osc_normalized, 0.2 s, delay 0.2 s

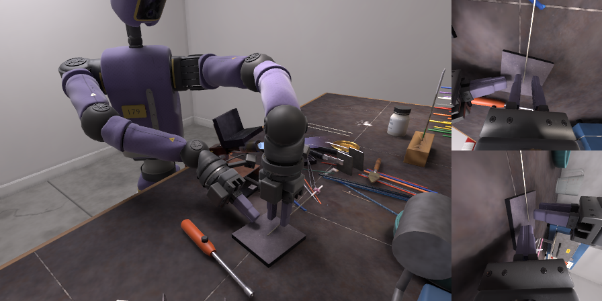R 454 250 31, 67 58 -45, 32 33 89, 0. L 478 295 42, 1 -1 -100, 75 66 0, 17. Camera 870 166 370, -90 8 -43, 10 99 -3

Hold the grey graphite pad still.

[0.001, -0.001, 0.003, 0.000, 0.000, 0.000, 1.00, 0.000, 0.000, 0.000, 0.000, 0.000, 0.000, 0.49]
